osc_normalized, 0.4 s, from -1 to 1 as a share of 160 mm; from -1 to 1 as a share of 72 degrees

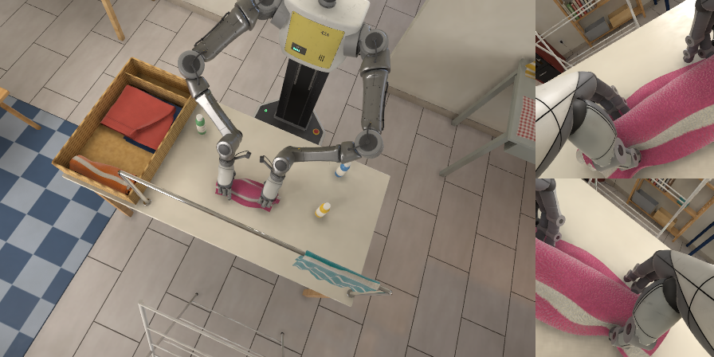R 709 -95 826, -10 9 -99, 98 17 -8, 63, tips 13 17 134, 25 112 135, 7 81 136, -11 81 131. L 688 60 826, -6 -11 -99, -99 -11 7, 49, tips 13 -17 134, 25 -83 136, 6 -81 136, -11 -81 132. Base. Camera 1135 114 2218, -35 -5 -93, -39 92 10

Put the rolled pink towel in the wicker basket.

[0.013, 0.001, -0.005, 0.000, 0.000, 0.000, 0.10, 0.002, 0.040, -0.014, 0.000, -0.054, 0.016, 0.000, -0.008, -0.007, 0.000, 0.064, 0.001, 0.014, 0.001, -0.005, 0.000, 0.000, 0.000, 0.34, 0.005, -0.034, 0.001, 0.000, 0.042, 0.001, 0.000, 0.038, 0.001, 0.000, 0.039, 0.000, 0.000, 0.000, 0.000]
